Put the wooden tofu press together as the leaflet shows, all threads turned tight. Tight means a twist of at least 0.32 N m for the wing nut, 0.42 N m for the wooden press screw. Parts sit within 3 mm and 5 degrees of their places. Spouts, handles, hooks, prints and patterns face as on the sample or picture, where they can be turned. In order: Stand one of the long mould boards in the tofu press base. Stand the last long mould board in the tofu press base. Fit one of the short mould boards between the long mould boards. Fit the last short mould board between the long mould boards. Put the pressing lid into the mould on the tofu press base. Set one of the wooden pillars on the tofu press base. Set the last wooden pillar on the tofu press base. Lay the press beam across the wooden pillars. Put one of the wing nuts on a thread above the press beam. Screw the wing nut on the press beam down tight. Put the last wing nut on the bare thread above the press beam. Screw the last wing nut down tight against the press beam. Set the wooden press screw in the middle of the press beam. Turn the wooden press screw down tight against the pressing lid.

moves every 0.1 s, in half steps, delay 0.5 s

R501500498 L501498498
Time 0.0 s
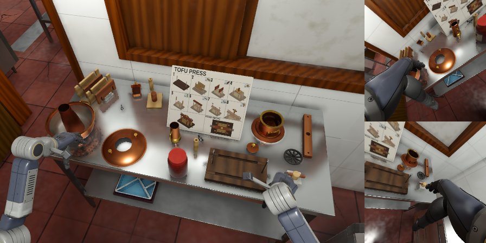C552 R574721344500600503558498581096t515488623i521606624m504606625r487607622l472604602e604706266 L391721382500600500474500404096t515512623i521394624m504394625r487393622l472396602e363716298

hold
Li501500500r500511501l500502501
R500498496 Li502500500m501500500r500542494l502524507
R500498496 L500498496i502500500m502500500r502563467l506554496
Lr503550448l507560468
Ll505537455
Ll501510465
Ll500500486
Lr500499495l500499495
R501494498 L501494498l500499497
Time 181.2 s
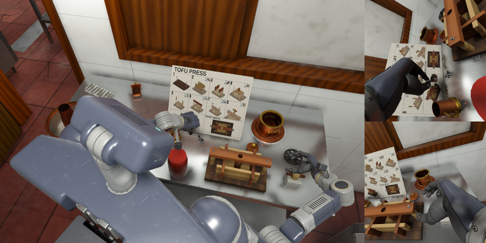C552 R608745386433564537548500588053t514512624i524581626m506581625r490540566l478539559e568724300 L508748429495590542405508471000t515460624i517446625m506455562r490457556l478458551e416733391

L515520486
L500514496
L497504498
hold
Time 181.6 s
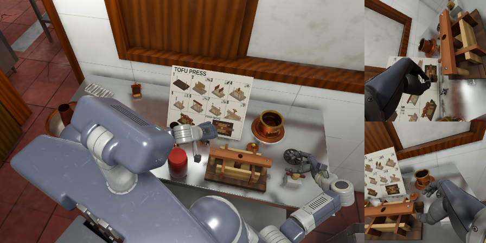C552 R608745386433564537548500588053t514512624i524581626m506581625r490540566l478539559e568724300 L524748417496590543405510470000t515460624i517446625m506455562r490457556l478458551e428731396

hold
hold
hold
R496498500 L495498502
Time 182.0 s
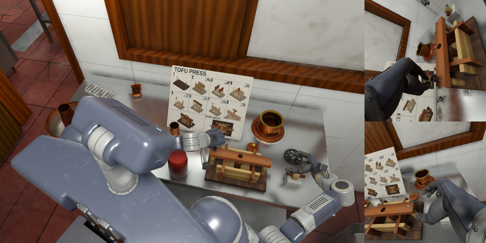C552 R608745386433564537548500588053t514512624i524581626m506581625r490540566l478539559e568724300 L530751413496590543405510471000t515460624i517446625m506455562r490457556l478458551e433731395

hold
L496500500
hold
hold
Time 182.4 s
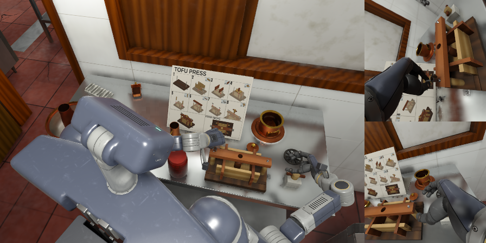C552 R608745386433564537548500588053t514512624i524581626m506581625r490540566l478539559e568724300 L530751413497590543405510471000t515460624i517446625m506455562r490457556l478458551e433731395

L496502502497500501500
L496506502
R496496500 L495508502497500501500
L496508500
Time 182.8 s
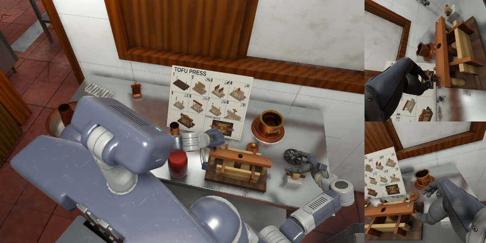C552 R608745386433564537548500588053t514512624i524581626m506581625r490540566l478539559e568724300 L530751413497590543405511471000t515460624i517446625m506455562r490457556l478458551e433731395

L496506500
L497508498
L498508499
L498504499
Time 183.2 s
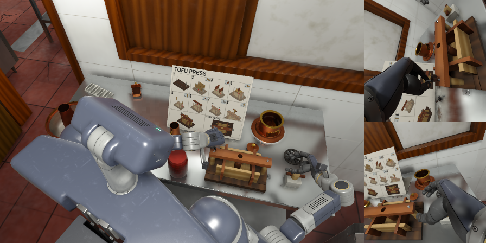C552 R608745386433564537548500588053t514512624i524581626m506581625r490540566l478539559e568724300 L530752413496591542405510471000t515460624i517446625m506455562r490457556l478458551e432731395

L497502498
hold
hold
L498502499500516500500
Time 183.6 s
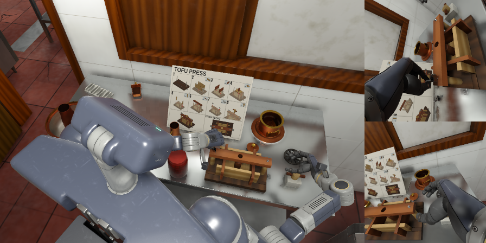C552 R608745386433564537548500588053t514512624i524581626m506581625r490540566l478539559e568724300 L529754413496591541405509471000t515460624i517446625m506455562r490457556l478458551e432732394

L500500500500532500500
L500500500500536500500t503490497e470488517
L500500500498536499500
L502500501498538499500
L503500499500536500500
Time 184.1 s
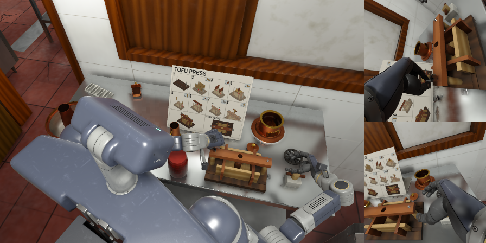C552 R608745386433564537548500588053t514512624i524581626m506581625r490540566l478539559e568724300 L530755413498591541404509475000t515460624i517446625m506455562r490457556l478458551e431732394

L501500498500522500500
L498500499
hold
hold
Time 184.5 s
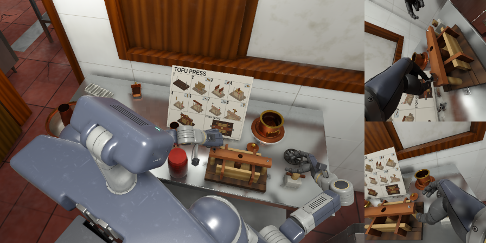C552 R608745386433564537548500588053t514512624i524581626m506581625r490540566l478539559e568724300 L530754414508591540400509499000t516461624i517446625m506455562r490457556l478458551e426730397

L498500499495500502500t501495498i500505498
L499500502489500503500t500499500i500500501
L499500502486500504500t500501500i500498500
L499500502486502504500t500503500i500497500
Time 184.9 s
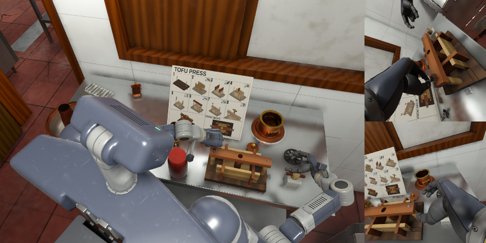C552 R608745386433564537548500588053t514512624i524581626m506581625r490540566l478539559e568724300 L531754414513591539401509512000t516461624i517446625m506455562r490457556l478458551e423727400

L502500501488502505500t501504500i500496499
L504500500488500505500t500508500i499492500m500500502r500501502l500501501
L503498502486500504500t500517500i499484500m500501507r501503503l501503503
L503498499486500504500t500517500i499483501m500501505r500501505l501502505
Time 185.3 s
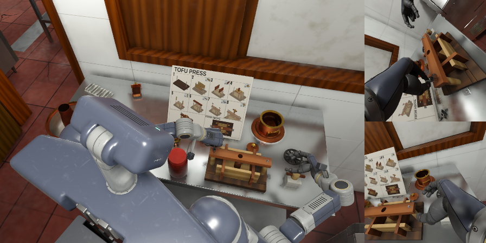C552 R608745386433564537548500588053t514512624i524581626m506581625r490540566l478539559e568724300 L531754414512593534401508512000t515462624i516445626m506455562r490457556l478458551e424726401

L504500500488500505500t500512500i499488500m500502505r500501503
L504500500488500505500m500500506r500499504l500500502e516484516
L503500499486500504500r500500504l500500502
L504500500486502504500
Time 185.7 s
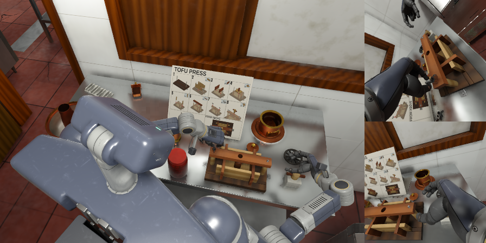C552 R608745386433564537548500588053t514512624i524581626m506581625r490540566l478539559e568724300 L532755414509597525401506512006t515468624i516439625m506455564r490458557l478459552e426724404

L504502500486502504500r500500502l501500502
L504500500486500504500m500500501r500500502
L503500499488500505500r500501501l500500502
L504500500488500505500r500501501
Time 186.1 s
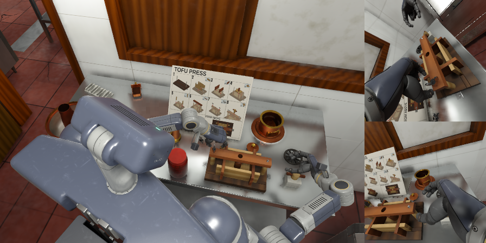C552 R608745386433564537548500588053t514512624i524581626m506581625r490540566l478539559e568724300 L533755413505599515401503511027t515483624i515424625m506457572r490459562l478461556e429721406

L514500503l500500501
L528500504497498501500
L532500495t500499500
L531500486501496498500
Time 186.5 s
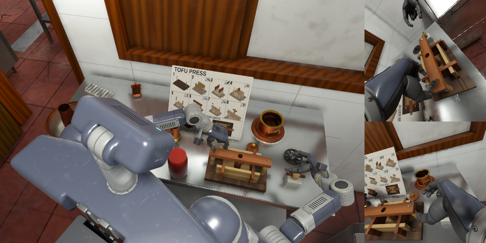C552 R608745386433564537548500588053t514512624i524581626m506581625r490540566l478539559e568724300 L535756413502600504401501512028t515483624i515424625m506456574r490459565l479461558e432719408

L522498473t499494500
L512498463
L496498459500498500500t501492499
L482500460500496500500e484510496
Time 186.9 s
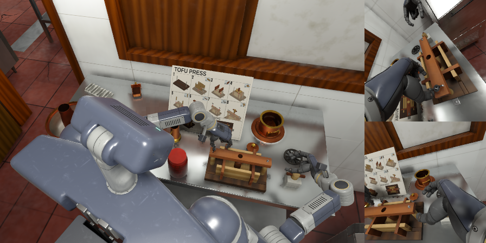C552 R608745386433564537548500588053t514512624i524581626m506581625r490540566l478539559e568724300 L539756414499600500401500511031t516486624i515424625m506456574r490460566l478461559e437717409

L468500468t505493500
L460500477498496499500t508495500
L456502493t509499501
L457502515500496500500t506504501
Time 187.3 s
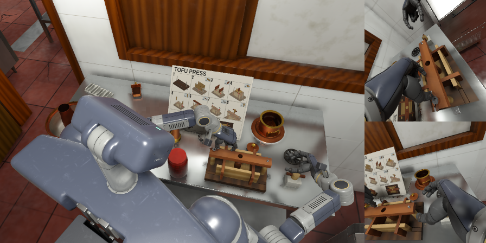C552 R608745386433564537548500588053t514512624i524581626m506581625r490540566l478539559e568724300 L543756408500600500400500509031t511486624i515424625m506456574r490460566l478461559e441717408

L469500531t503506501
L482500540500498500500t500506501
L499500543500496500500t497507501
L513500537t496506500
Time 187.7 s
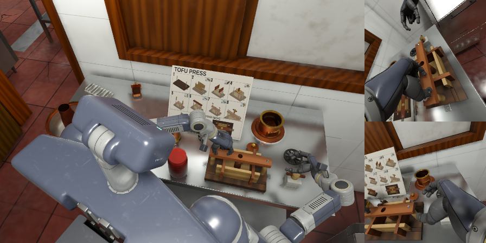C552 R608745386433564537548500588053t514512624i524581626m506581625r490540566l478539559e568724300 L538756403500600500400500507020t515475623i515424625m506456574r490460566l478461559e436720407

L526498526500498500500t494505500
L534498517503498499500t493504500
L536498502501496498500t492501500
L536498486t493497499e532486504
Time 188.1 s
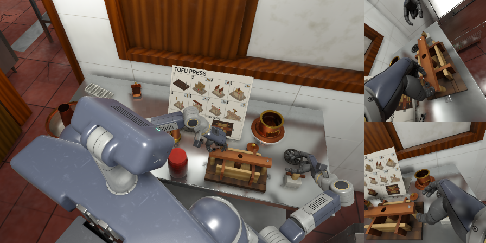C552 R608745386433564537548500588053t514512624i524581626m506581625r490540566l478539559e568724300 L533756410500600500400500505024t521479624i515424625m506456574r490460566l478461559e431721406

L527498472501498498500t495494499
L516498463501498498500t498492499
L499498458500498500500t501491500
L484498459500498500500t503491500
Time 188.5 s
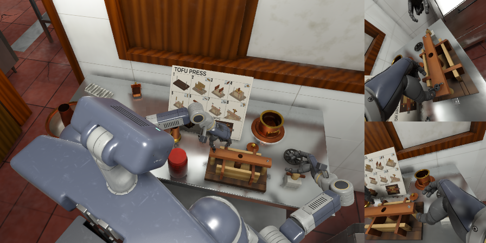C552 R608745386433564537548500588053t514512624i524581626m506581625r490540566l478539559e568724300 L539756415500600500400500502033t517488625i515424625m506456574r490460566l478461559e436718408

L472498464500496500500t506492500
L463500472t509495501
L457502487t511500501
L456504505499496502500t510504501
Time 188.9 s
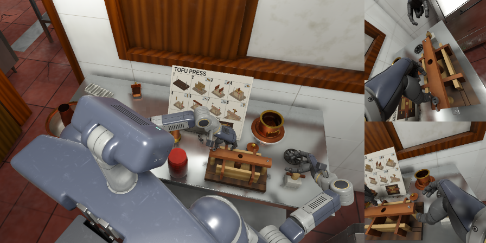C552 R608745386433564537548500588053t514512624i524581626m506581625r490540566l478539559e568724300 L544756410500600500400500500032t509487624i515424625m506456574r490460566l478461559e441717408

L464502523t505507501
L475500536500496500500t502507501
L492500542t499507501e496488511
L508500539500498500500t497507500e510482515
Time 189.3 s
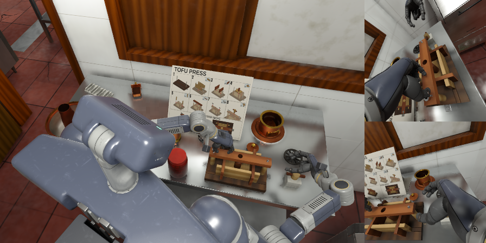C552 R608745386433564537548500588053t514512624i524581626m506581625r490540566l478539559e568724300 L538756404500600500400500499020t512475623i515424625m506456574r490460566l478461559e437720406

L522498531500498500500t495505500e523482513
L532498521501496498500t493504500e532482509
L535498506t492501500
L536498493501498498500t492497500
